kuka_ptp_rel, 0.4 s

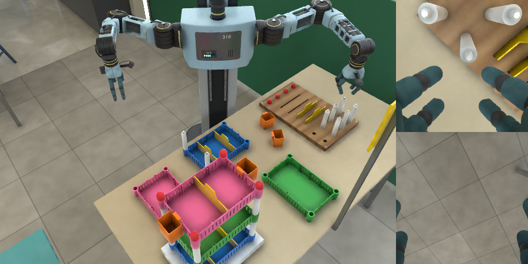R joints 92 126 -78 135 99 -101 -2, 231 -449 201, 0 0 -100, 98 22 0, 112, tips 19 -66 131, 19 66 131, -19 66 131, -19 -66 131. L joints 86 128 -88 112 91 -89 70, 202 579 138, -3 0 -100, -8 -100 0, 36, tips 19 26 131, 19 -26 131, -19 -26 131, -19 26 131. Torso joints 613. Base. Camera 1372 -21 1144, -67 -5 -74, -2 100 -5

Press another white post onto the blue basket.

R: PTP_REL {A1 -0.01, A2 -0.05, A3 0.01, A4 0.00, A5 0.01, A6 -0.01, A7 0.05}
L: PTP_REL {A1 -0.33, A2 -1.00, A3 -2.72, A4 0.27, A5 -1.01, A6 2.83, A7 0.97}
L: GRIP(35.9)
